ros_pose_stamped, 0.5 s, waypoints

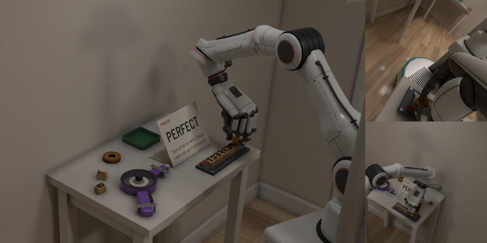R 597 -16 51, 0 1 -100, -92 -38 0, 15, tips 21 40 176, 23 89 178, 10 64 99, -14 59 88, -31 57 80. Camera -776 1040 993, 76 -47 -46, -50 -87 6
pose: {position: {x: 0.5968, y: -0.0160, z: 0.0511}, orientation: {x: -0.832, y: 0.555, z: 0.002, w: 0.003}}
gripper: {position: 0.0149}
thumb: {thumb_x: 0.0212, thumb_y: 0.0404, thumb_z: 0.1764}
index: {index_x: 0.0226, index_y: 0.0893, index_z: 0.1776}
middle: {middle_x: 0.0096, middle_y: 0.0639, middle_z: 0.0988}
ring: {ring_x: -0.0143, ring_y: 0.0591, ring_z: 0.0880}
little: {little_x: -0.0307, little_y: 0.0572, little_z: 0.0798}

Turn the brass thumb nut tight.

pose: {position: {x: 0.5968, y: -0.0162, z: 0.0512}, orientation: {x: -0.831, y: 0.556, z: 0.002, w: 0.004}}
gripper: {position: 0.0000}
thumb: {thumb_x: 0.0039, thumb_y: 0.0521, thumb_z: 0.1761}
index: {index_x: 0.0399, index_y: 0.0785, index_z: 0.1768}
middle: {middle_x: 0.0095, middle_y: 0.0639, middle_z: 0.0980}
ring: {ring_x: -0.0144, ring_y: 0.0591, ring_z: 0.0877}
little: {little_x: -0.0302, little_y: 0.0572, little_z: 0.0799}
